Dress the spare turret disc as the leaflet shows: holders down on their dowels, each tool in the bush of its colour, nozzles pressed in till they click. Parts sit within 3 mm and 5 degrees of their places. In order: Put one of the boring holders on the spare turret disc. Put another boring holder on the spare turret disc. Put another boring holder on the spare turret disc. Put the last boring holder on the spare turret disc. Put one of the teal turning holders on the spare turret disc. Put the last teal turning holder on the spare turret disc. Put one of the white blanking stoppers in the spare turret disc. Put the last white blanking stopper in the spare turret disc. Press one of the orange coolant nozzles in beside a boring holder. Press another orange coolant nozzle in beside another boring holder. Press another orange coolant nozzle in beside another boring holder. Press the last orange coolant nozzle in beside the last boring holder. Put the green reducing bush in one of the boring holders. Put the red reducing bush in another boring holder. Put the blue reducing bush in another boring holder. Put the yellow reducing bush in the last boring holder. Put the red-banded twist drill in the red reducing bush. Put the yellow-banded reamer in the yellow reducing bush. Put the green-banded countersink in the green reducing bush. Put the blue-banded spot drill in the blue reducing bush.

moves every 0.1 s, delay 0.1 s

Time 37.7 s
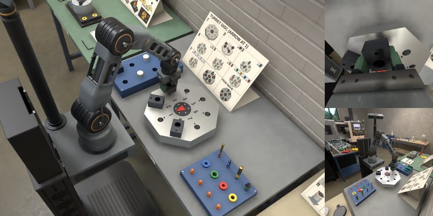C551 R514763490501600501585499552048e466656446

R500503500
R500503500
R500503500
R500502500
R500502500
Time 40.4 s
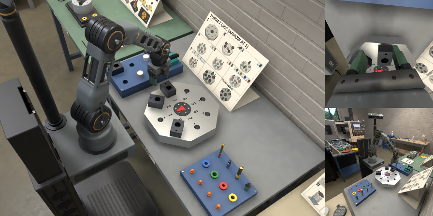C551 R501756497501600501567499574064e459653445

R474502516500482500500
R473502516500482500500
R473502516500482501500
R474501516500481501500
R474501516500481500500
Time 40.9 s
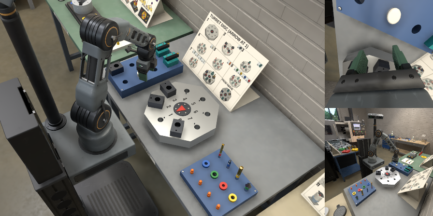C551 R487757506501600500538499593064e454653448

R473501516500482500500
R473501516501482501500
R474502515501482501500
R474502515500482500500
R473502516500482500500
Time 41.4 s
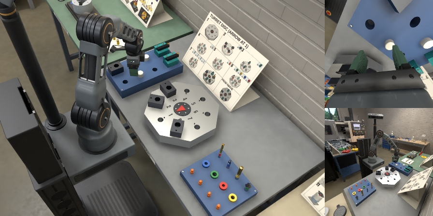C551 R472758514500600501504499600064e450654452

R473501517500482500500
R474501516500481501500
R474502516500481501500
R474504515500482500500
R475506515500483500500
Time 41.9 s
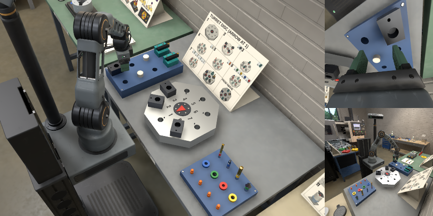C551 R458759523500600500470500595064e446656457

R477509514500484500500
R485511510501489501500
R492510505501495501500
hold
R499501500500500500500
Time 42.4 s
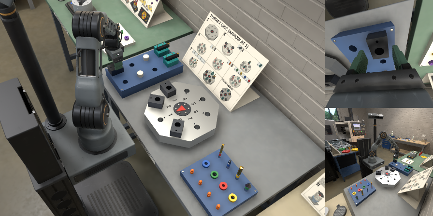C551 R448764529500600501448499586064e443659464

hold
hold
R501500500
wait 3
R500505500
R500511499
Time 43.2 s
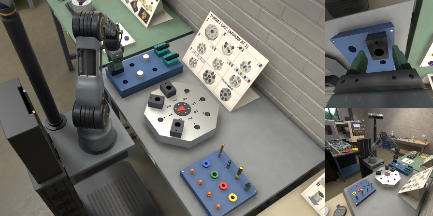C551 R448764529500600501448499586064e443659464

R500517499
R500519500500500500460
R500516500500500500460
R500510500500500500460
R500505500500500500460
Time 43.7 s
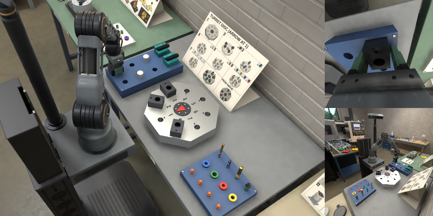C551 R448772529500600501448500586054e444662468

R500502500500500500460
R500501500500500500490
R500501500500500500490
R500501500500500500490
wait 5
R500494500
R500486500
R500477500
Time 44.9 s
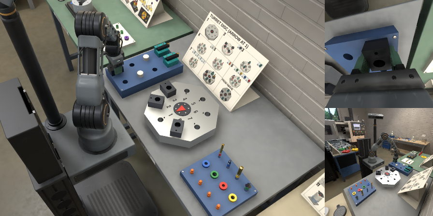C551 R448772529500600500448500586048e444663468

R500472500
R500469500
R502468500500499500500
R508466496500495500500
R515466491500491500500
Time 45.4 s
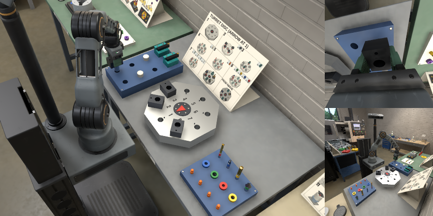C551 R449756529500600500445500584048e443657459

R522470485500487500500
R527477481500484500500
R530484480500482500500
R530489480500481500500
R530493481500481499500
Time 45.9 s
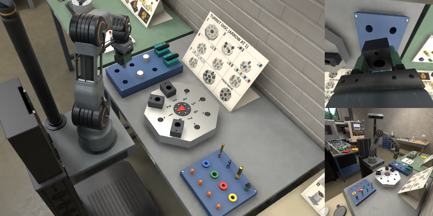C551 R461746520500600501426499567048e446652449

R530495480500482499500
R531495480500482500500
R531495480500481500500
R530495481500481500500
R530495480500482500500
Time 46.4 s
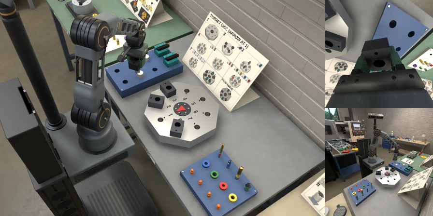C551 R478744510500600501407500537048e449651443

R530495480500482500500
R530495480500482499500
R530495481500482499500
R530495481500481500500
R530495480500481500500
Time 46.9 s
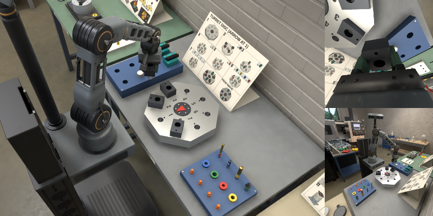C551 R494743499500600501400500504048e451650439

R530495480500482499500
R530495480499482499500
R530495481499482500500
R530495481500482500500
R531495480500482499500
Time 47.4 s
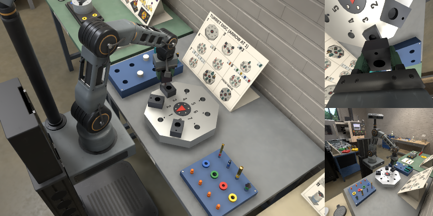C551 R510742488500600500405500470048e456650437

R530495480500481499500
R530495481500481500500
R530495481500482500500
R530495480500482500500
R530495480500482499500
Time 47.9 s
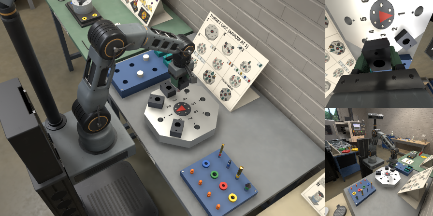C551 R527741478501600500420501439048e462652437

R530495481500482499500
R530496481500481500500
R530497480500481500500
R530499480500482499500
R529501481500482499500
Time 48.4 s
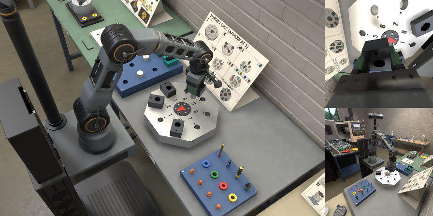C551 R543740467501600501446501416048e471655436

R529507481499482500500
R528513481499482500500
R523519485500486499500
R515522490500491499500
R507518495500495500500
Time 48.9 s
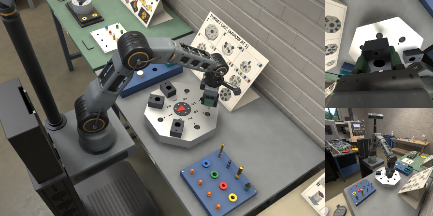C551 R557748458501600500473500404048e482661435

R502511499
R500503500
hold
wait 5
R499498500
R499500500
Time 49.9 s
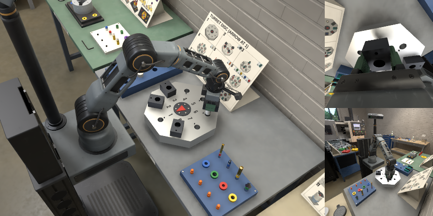C551 R559754457501600500476500403048e486664435

R499501500
R500502500
R500503500
R500503500
R499502499
